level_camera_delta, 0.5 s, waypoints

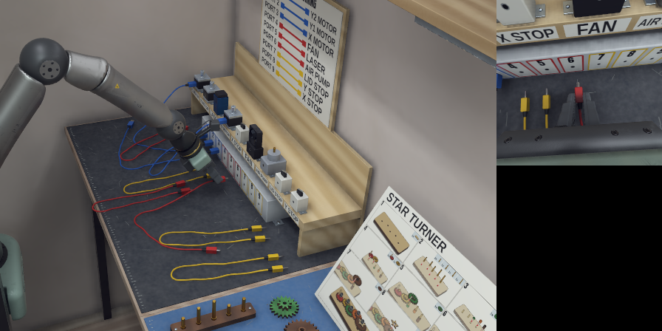R -43 981 1473, 52 82 22, 39 0 -92, 12. Camera 1025, 2 54 84, 100 -4 0

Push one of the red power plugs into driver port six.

R504505512501498499488
